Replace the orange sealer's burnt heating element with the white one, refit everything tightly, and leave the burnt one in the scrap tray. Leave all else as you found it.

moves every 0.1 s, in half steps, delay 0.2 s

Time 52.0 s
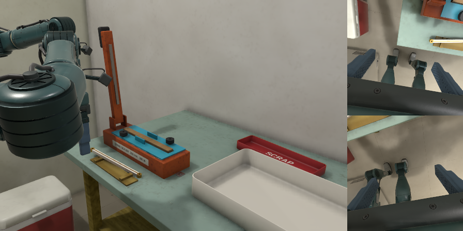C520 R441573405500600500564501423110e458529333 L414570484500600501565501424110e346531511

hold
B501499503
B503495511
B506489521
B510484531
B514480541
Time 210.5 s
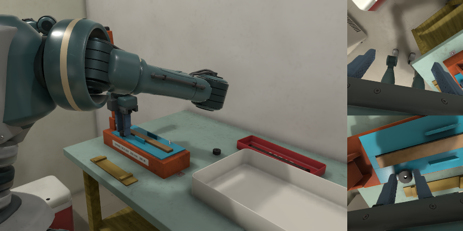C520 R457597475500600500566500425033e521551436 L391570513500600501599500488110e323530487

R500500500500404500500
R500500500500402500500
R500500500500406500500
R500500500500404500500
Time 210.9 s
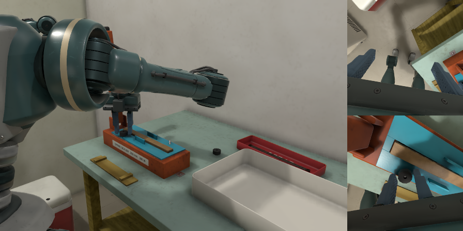C520 R457597475500600500599500488033e521549436 L391570513500600501599500488110e323530487

R500500500500402500500
R500500500500426500500
R500500500500464500500
hold
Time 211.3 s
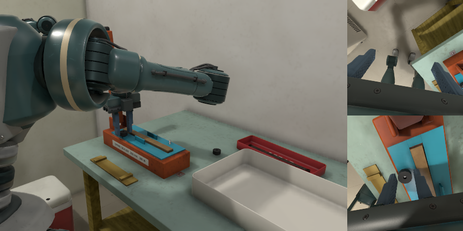C520 R457597475500600500576500565033e521547436 L391570513500600501599500488110e323530487

hold
R500500500500500500478
hold
hold
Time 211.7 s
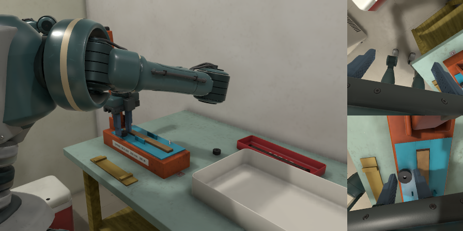C520 R457597475500600500565500576033e521547436 L391570513500600501599500488110e323530487

hold
hold
hold
R500500500500516500500
R500500500500544500500
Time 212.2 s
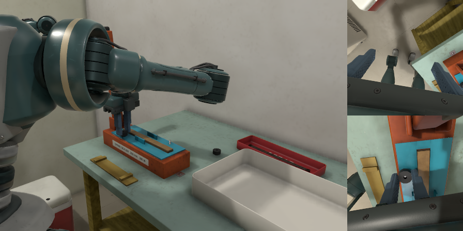C520 R457597475500600499565501576025e521547436 L391570513500600501599500488110e323530487

R500500500500560500500
R500500500500564500500
R500500500500550500500
R500500500500526500500
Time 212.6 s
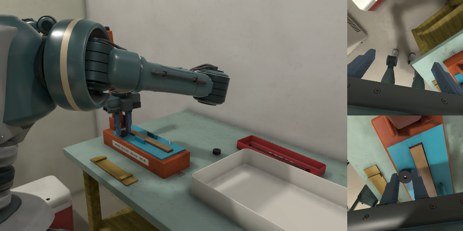C520 R457597475500600500586500550025e521548436 L391570513500600501599500488110e323530487

hold
hold
R500500500500538500500
R500500500500576500500e500500500
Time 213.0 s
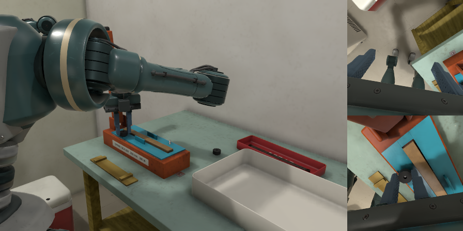C520 R457597475500600500594500534025e521549436 L391570513500600501599500488110e323530487

R500500500500590500500
R500500500500584500500
R500500500500554500500
hold
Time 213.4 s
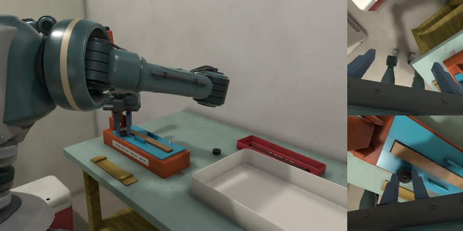C520 R457597475500600500598500481025e521549436 L391570513500600501599500488110e323530487

hold
hold
R500498500500538500500
R500498500500578500500
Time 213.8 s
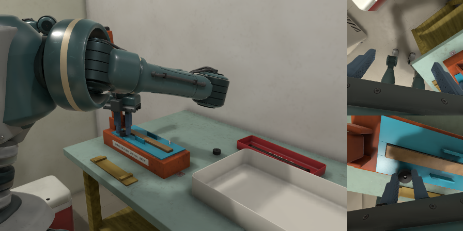C520 R457597475500600500594500466025e521550436 L391570513500600501599501488110e323530487

R500498500500590500500
R500498500500584500500
R500498500500552500500
R500498500500520500500
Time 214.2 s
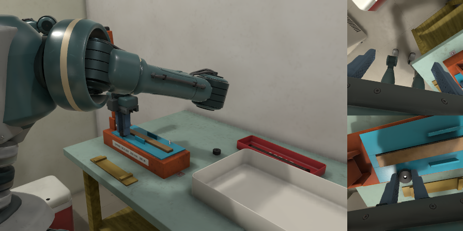C520 R457597475500600500563500423025e521551436 L391570513500600501599501488110e323530487

hold
hold
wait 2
R500498502500540500500
R500498502500578500500
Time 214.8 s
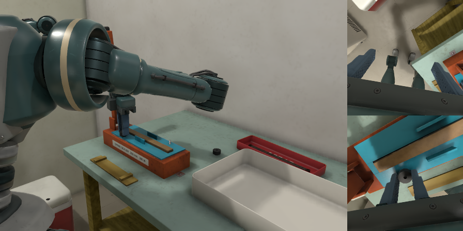C520 R457597475500600500550500414025e520552435 L391570513500600501599501488110e323530487

R500498502500592500500
R498498500500586500500
R498498500502556500500
R498498502502522500500
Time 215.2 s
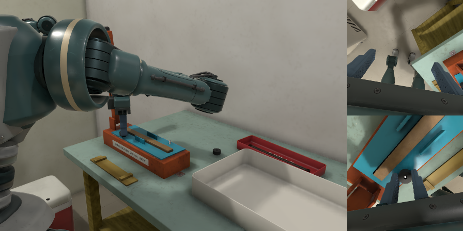C520 R457597475500600499508499400024e520553435 L391570513500600501599501488110e323530487

hold
hold
R498498502500504500514
hold
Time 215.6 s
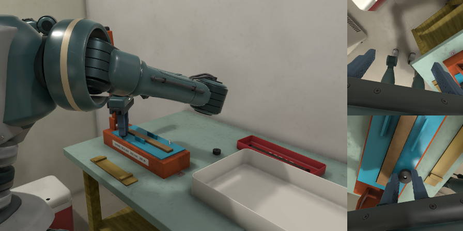C520 R457597475500600500485500401024e520554435 L391570513500600501599501488110e323530487

hold
hold
hold
hold
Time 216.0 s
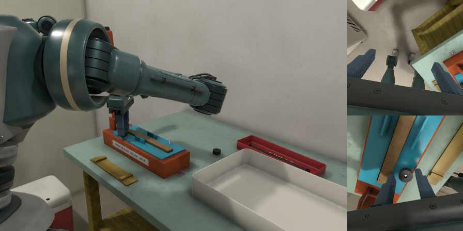C520 R457597476500600500483500401038e520554435 L391570513500600501599500488110e323530487

R500482500
R506464499500500500504
R530460498500490500500
R558468497500480500500
R583482496500472500500
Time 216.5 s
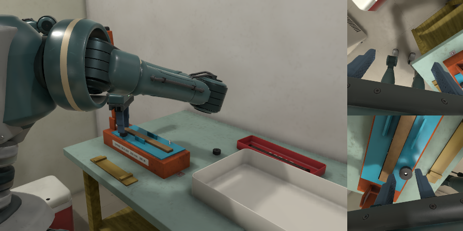C520 R458593475500600500483500401041e520552436 L391570513500600501599500488110e323530487

R597496495500468500500
R605500496500466500500
R605500494500464500500
R603500494498464500500
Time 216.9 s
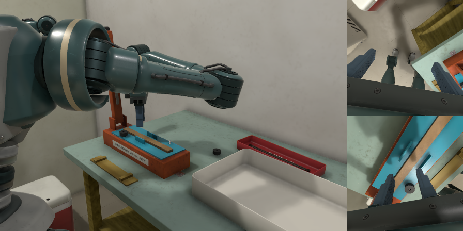C520 R471588475500600500500500400042e528545423 L391570513500600501599500488110e323530487

R605502496498464498500
R603502496500464500500
R603500494500464500500
R603500494500464498500
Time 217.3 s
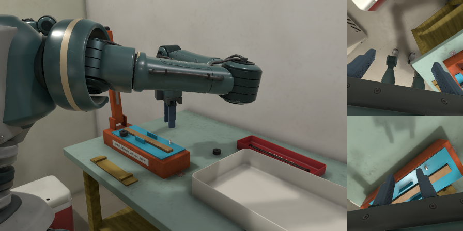C520 R498588474499600499529500404042e533537407 L391570513500600501599500488110e323530487

R605502496500464498500
R599510495500466500500
R587522495500470500500
R556534497500480500500
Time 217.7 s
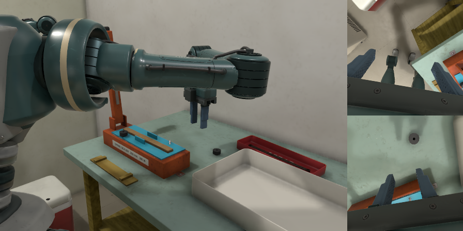C520 R521589472499600500554500416042e534532399 L391570513500600501599500488110e323530487

R524542499
R504528501500498498500
R500510500
hold
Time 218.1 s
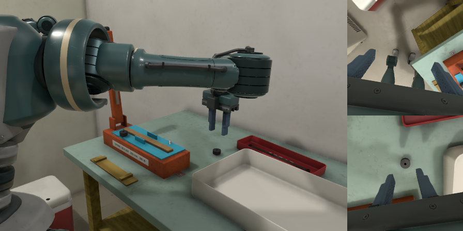C520 R534595472499600500566501425042e534531397 L391570513500600501599500488110e323530487

hold
R498520500500500500496
R498542500
R498554500
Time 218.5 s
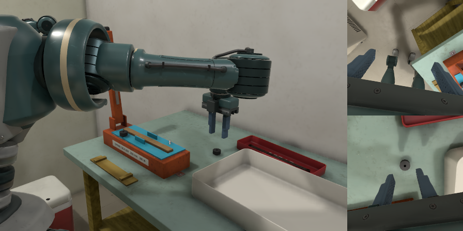C520 R534597472499600500566500425042e534532397 L391570513500600501599500488110e323530487

R500556498
R500544500
R500530500
R500516500
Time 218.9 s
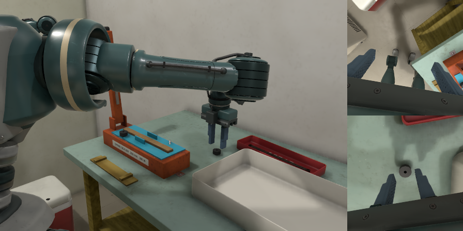C520 R534606472500600499566500425038e534534399 L391570513500600501599501488110e323530487

hold
hold
R500500500502500502479
hold
